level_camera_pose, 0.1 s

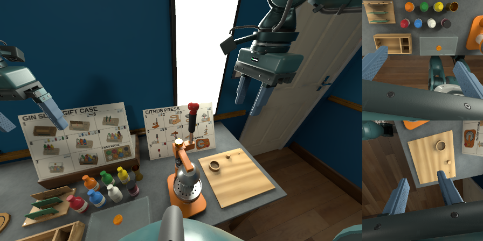R 170 155 271, 0 100 1, -27 -1 96, 48. L -338 175 215, 0 100 1, 100 0 6, 110. Base. Camera 618, 0 60 80, 100 0 0
R542539318500600501473499596048 L416544304500600501600500506110 B500500500

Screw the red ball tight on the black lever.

done
